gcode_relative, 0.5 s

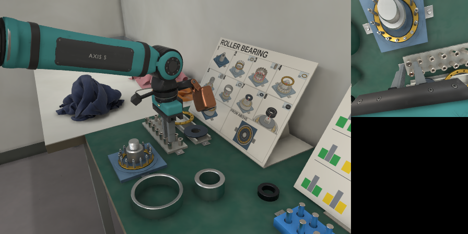R 746 -196 53, 0 0 -100, 44 90 0, 22. Camera 194 -679 486, 69 57 -45, 61 -79 -6

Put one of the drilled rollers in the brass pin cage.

G91 G1 X-0.6 Y-0.1 Z-12.6
